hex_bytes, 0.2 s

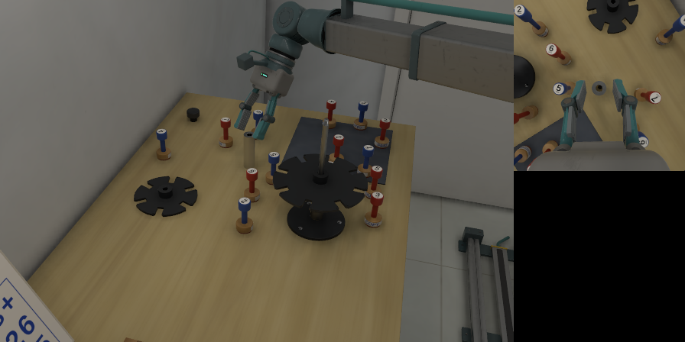R -5 573 952, -39 84 -39, -70 1 71, 43. Base. Camera 664, 1 58 81, 100 -1 0

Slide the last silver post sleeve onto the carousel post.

7D5806843800800800DBD800800800
